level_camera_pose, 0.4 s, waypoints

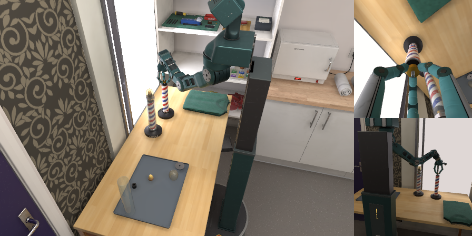R -101 960 1579, 0 100 0, 15 0 -99, 24, tips 0 -20 152, 18 10 152, -18 10 152. Base. Camera 1271, -1 64 77, 100 1 0
R475740645500600500515500401024t500500500i500500500m500500500 B500500500

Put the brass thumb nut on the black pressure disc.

R475741645500600500515500401009t500508497i493494497m507491496
